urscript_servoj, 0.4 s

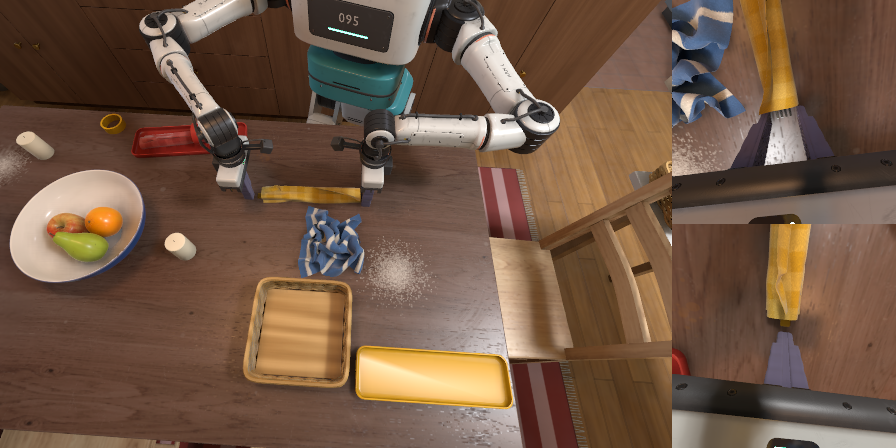R joints 87 31 -90 86 88 -88 -51, 512 -147 15, 0 0 -100, 96 29 0, 0. L joints 86 42 -89 115 86 -90 -1, 402 155 15, 0 0 -100, -96 -29 0, 39. Torso joints 231. Base. Camera 845 215 754, -41 -13 -90, -34 94 2
servoj([1.5264, 0.5368, -1.5731, 1.5055, 1.5340, -1.5446, -0.8949]) # right
rq_move(255) # right
servoj([1.4937, 0.7363, -1.5507, 1.9991, 1.5086, -1.5666, -0.0147]) # left
rq_move(178) # left
set_torso([0.231])
set_base([0.000, 0.000, 0.0000])

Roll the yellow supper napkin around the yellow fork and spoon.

servoj([1.5257, 0.5369, -1.5730, 1.5049, 1.5339, -1.5436, -0.8956]) # right
rq_move(254) # right
servoj([1.4931, 0.7355, -1.5507, 1.9979, 1.5085, -1.5663, -0.0151]) # left
rq_move(184) # left
